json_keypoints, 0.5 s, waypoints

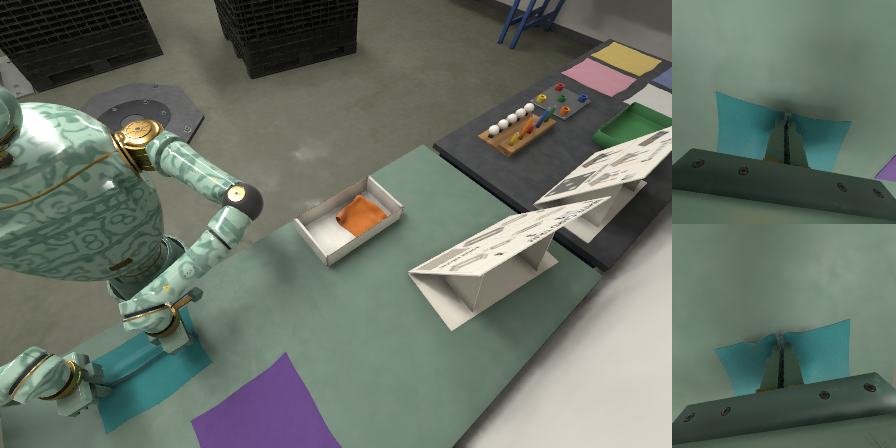R 478 -123 14, 0 0 -100, -100 3 0, 3. L 486 77 14, 1 1 -100, 100 -2 1, 3. Base. Camera 873 252 818, -45 35 -82, 61 79 0
{"right": {"points": [478.2, -122.1, 133.5, 490.2, -122.9, 13.6, 466.8, -122.2, 13.5]}, "left": {"points": [485.2, 76.7, 133.6, 497.6, 77.2, 13.6, 474.3, 77.6, 13.5]}, "base": [0.0, 0.0, 0.000]}

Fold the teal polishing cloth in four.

{"right": {"points": [478.3, -122.5, 135.1, 489.6, -123.2, 15.1, 467.2, -122.5, 15.1]}, "left": {"points": [485.1, 77.2, 134.1, 495.8, 77.7, 14.1, 475.3, 78.1, 14.0]}, "base": [0.0, -0.1, 0.000]}
